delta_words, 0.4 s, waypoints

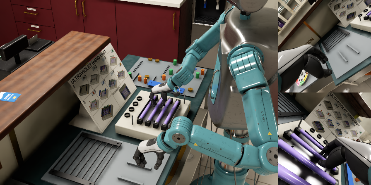R 72 984 1348, -8 100 3, -90 -8 42, 16, tips 15 31 124, 24 62 126, 7 62 126. L 20 867 835, 0 100 0, 94 0 -34, 30, tips 15 -24 124, 23 -69 125, 7 -70 125. Base. Camera 1070, -1 56 83, 100 2 0

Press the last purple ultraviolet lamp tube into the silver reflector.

R left 10 up 15 near 28 tipaway 0 close 10t500506500i500494500m500495500 L right 0 tipaway 0 close 1t500499500i500500500m500500500 B500500500
